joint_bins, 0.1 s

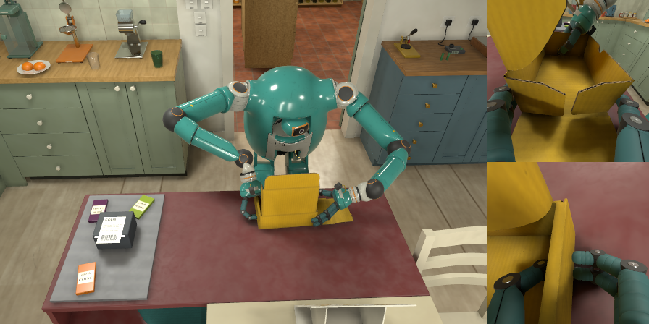R joints 98 76 -90 125 -136 50 -3, 543 -169 11, 61 22 -76, 15 -97 -16, 6, tips 0 -10 129, 12 13 129, -12 13 129. L joints 62 52 -41 92 -56 55 -157, 511 37 35, -3 -93 -38, -100 2 2, 126, tips 0 78 145, 12 -77 145, -12 -80 144. Torso joints 434. Base. Camera 1515 -277 1113, -76 4 -64, 5 100 0

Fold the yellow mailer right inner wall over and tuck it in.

128 123 128 130 121 143 134 0 128 128 128 128 128 128 128 128 128 128 128 128 128 128 128 128 251 128 128 128 128 128 128 128 128 128 128 128 128 128
